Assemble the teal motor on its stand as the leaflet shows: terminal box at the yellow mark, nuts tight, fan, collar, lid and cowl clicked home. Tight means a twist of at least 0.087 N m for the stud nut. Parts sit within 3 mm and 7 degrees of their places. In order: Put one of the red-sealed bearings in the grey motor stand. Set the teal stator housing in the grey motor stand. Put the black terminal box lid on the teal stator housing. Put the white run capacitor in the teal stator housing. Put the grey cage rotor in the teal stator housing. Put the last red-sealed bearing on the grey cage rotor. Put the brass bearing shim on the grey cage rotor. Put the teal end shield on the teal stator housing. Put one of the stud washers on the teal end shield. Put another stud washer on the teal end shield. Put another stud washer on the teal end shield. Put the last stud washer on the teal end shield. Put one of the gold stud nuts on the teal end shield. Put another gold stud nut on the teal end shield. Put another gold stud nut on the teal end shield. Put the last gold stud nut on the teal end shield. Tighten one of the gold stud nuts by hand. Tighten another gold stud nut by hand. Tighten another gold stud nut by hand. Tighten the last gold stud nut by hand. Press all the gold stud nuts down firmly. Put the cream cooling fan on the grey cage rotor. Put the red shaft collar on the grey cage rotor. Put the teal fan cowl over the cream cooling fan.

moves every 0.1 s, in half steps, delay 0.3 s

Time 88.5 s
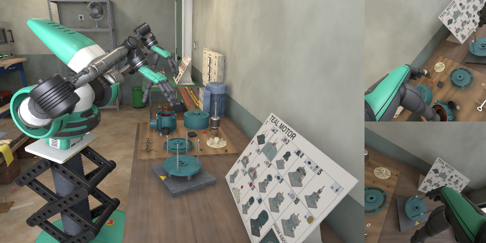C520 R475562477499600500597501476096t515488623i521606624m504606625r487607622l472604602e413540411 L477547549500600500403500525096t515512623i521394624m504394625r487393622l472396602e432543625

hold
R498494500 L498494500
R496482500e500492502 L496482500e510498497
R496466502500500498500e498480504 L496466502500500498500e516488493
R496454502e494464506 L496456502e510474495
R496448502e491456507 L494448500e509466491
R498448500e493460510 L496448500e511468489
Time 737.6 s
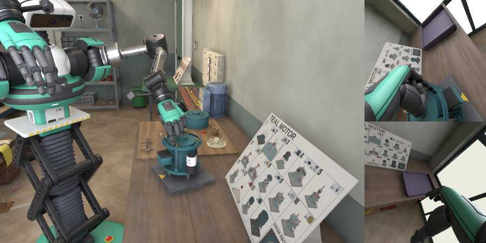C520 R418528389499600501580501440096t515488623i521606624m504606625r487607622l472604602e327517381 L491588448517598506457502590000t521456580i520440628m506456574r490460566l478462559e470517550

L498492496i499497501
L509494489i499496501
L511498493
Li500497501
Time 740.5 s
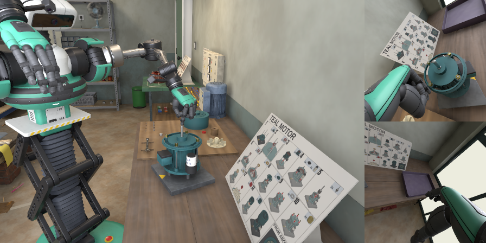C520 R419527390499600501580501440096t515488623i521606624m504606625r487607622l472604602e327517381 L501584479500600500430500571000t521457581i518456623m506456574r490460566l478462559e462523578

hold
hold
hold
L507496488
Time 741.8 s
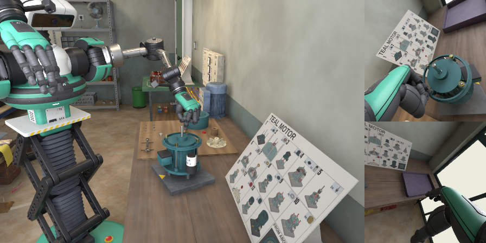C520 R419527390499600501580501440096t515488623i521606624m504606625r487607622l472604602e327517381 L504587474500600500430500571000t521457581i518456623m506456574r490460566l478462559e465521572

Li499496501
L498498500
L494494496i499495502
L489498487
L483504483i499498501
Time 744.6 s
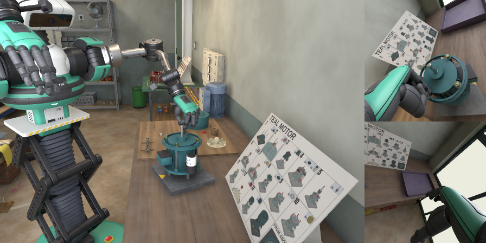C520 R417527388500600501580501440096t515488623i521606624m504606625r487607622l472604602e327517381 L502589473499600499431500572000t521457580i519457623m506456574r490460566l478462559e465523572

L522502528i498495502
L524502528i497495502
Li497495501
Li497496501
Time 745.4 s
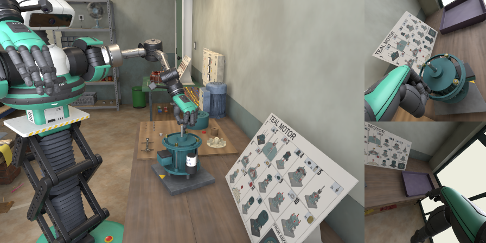C520 R418527388500600501580501440096t515488623i521606624m504606625r487607622l472604602e327517381 L501589474499600499431500573000t521456580i518453624m506456574r490460566l478462559e464523574

hold
L528502528i496496501
hold
L528502528
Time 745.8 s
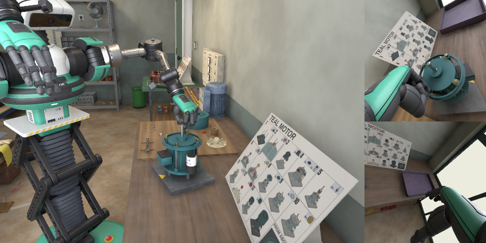C520 R418527388500600501580501440096t515488623i521606624m504606625r487607622l472604602e327517381 L501589474499600499431500573000t521456580i518453624m506456574r490460566l478462559e464523574

hold
hold
hold
hold
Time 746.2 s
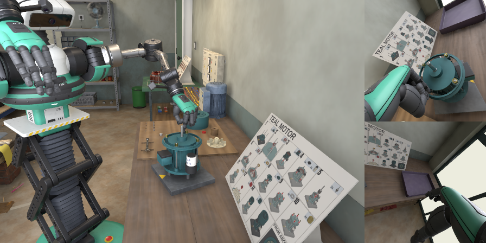C520 R418528388500600501580501440096t515488623i521606624m504606625r487607622l472604602e327517381 L501589474499600499431500573000t521456580i517452624m506456574r490460566l478462559e464523574

L500500500i500501500
L492498495i500503499
Li501504499
hold
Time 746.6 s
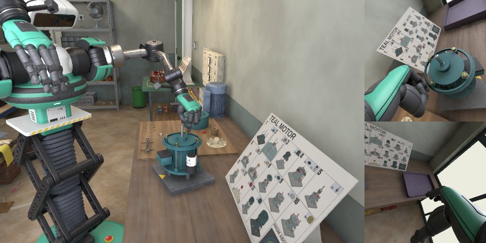C520 R420527391499600500580501440096t515488623i521606624m504606625r487607622l472604602e327517381 L506589479500600499429500571000t521456580i516448626m506456574r490460566l478462559e463523576

L502500504
hold
hold
hold
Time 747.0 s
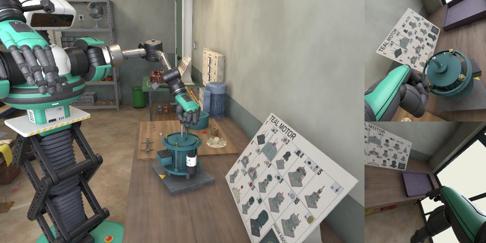C520 R419527389499600501580501440096t515488623i521606624m504606625r487607622l472604602e327517381 L504589478500600500430500571000t521456580i517452625m506456574r490460566l478462559e463523576

L498498498
L498498498
hold
hold
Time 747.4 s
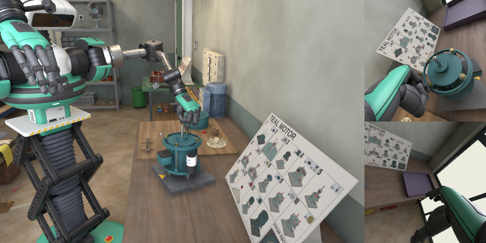C520 R419527390499600501580501440096t515488623i521606624m504606625r487607622l472604602e327517381 L504589478500600500430500571000t521456580i517452625m506456574r490460566l478462559e463523576

hold
hold
L490496503
L484494507
L487492507
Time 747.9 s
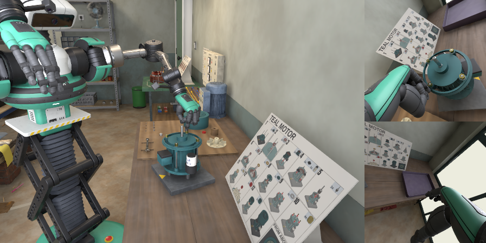C520 R419527390499600500580501440096t515488623i521606624m504606625r487607622l472604602e327517381 L504589478500600500430500571000t521456580i517452625m506456574r490460566l478462559e463523576

L493492508
L498494504
hold
hold
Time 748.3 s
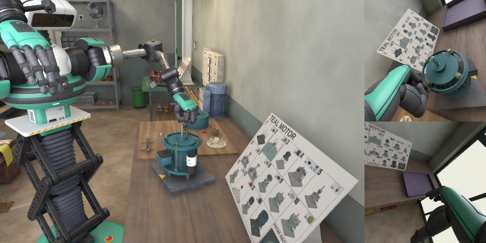C520 R419527390499600501580501440096t515488623i521606624m504606625r487607622l472604602e327517381 L502588479500600500430500571000t521456580i517452625m506456574r490460566l478462559e462524577

hold
hold
hold
L500500502
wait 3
L500490500
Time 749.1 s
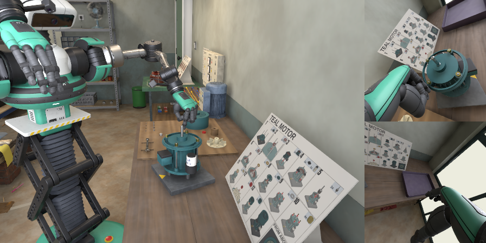C520 R419527390499600501580501440096t515488623i521606624m504606625r487607622l472604602e327517381 L502587480500600500430500571000t521456580i517452625m506456574r490460566l478462559e462524578

L500482502
L500486502
L500494500
hold
hold
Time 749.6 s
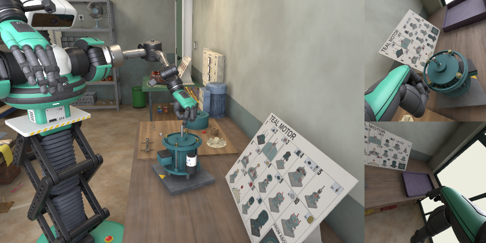C520 R419527390499600501580501440096t515488623i521606624m504606625r487607622l472604602e327517381 L502586480500600500430500571000t521456580i517452625m506456574r490460566l478462559e462524579

Li500499500
Lt499499508i498491503
Lt497508529i497472504
Lt495532543i497455503
Lt495551535i499454499l501499500
Lt496547516i500464495
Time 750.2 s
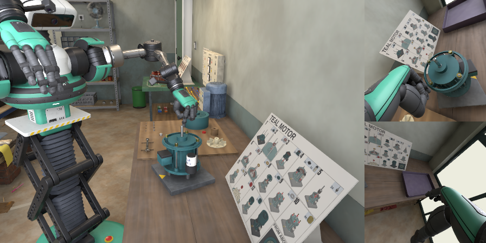C520 R419527390499600501580501440096t515488623i521606624m504606625r487607622l472604602e327517381 L502585480500600500430500571000t521456582i517452625m506456574r490460566l478462559e461524579

Lt498530500
hold
hold
hold
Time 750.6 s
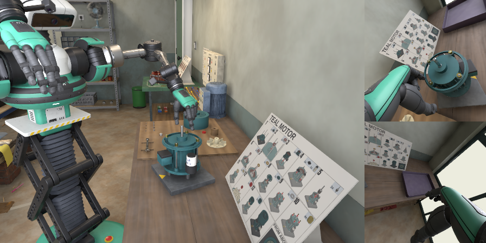C520 R419527390499600501580501440096t515488623i521606624m504606625r487607622l472604602e327517381 L502585480500600500430500571055t516500626i515404627m506456574r490460566l479461559e462524579

hold
L506504506t500491502i500505501e498496500
L513508515t500485502i500510501
L522514526500498500500t500485499i500511500
L528522532t500489495
